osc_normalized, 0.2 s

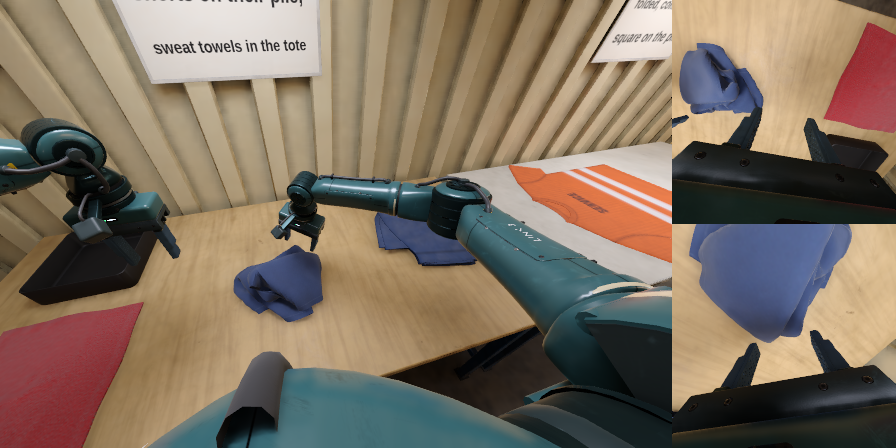R 573 -38 932, 20 12 -97, 56 80 21, 71. L 468 241 1080, 0 1 -100, 0 100 1, 59. Base. Head -15 42. Camera 110 -22 1407, 72 -19 -67, -26 -97 0

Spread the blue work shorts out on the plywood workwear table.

[0.042, 0.043, -0.006, 0.047, -0.037, -0.195, -0.20, 0.000, 0.000, 0.000, 0.000, 0.000, 0.000, -0.08, 0.000, 0.000, 0.000, 0.000, 0.000]
